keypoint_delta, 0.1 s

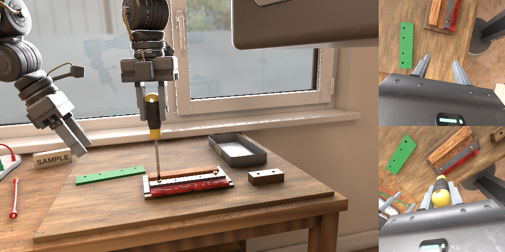R -83 108 584, 0 100 0, 98 0 -18, 33. L -237 163 560, 47 88 10, 20 0 -98, 56. Camera 1048, -1 23 97, 100 5 0

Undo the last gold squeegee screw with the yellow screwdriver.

R500503500532500493470500509 L500500500
